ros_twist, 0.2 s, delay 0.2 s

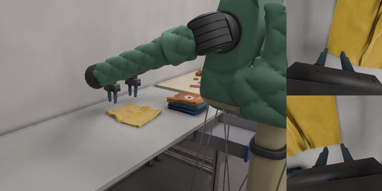R 890 -255 883, 0 2 -100, 100 0 0, 40. L 894 -60 887, 0 -3 -100, -100 0 0, 40. Base. Camera -353 1113 1473, 61 -73 -31, -77 -64 0

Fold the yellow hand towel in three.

right_twist: {linear: {x: 0.009, y: 0.003, z: -0.107}, angular: {x: 0.01, y: 0.01, z: 0.00}}
right_gripper: {position: 0.040}
left_twist: {linear: {x: 0.012, y: -0.016, z: -0.111}, angular: {x: -0.03, y: 0.01, z: 0.00}}
left_gripper: {position: 0.040}
cmd_vel: {linear: {x: 0.000, y: 0.000}, angular: {z: 0.00}}
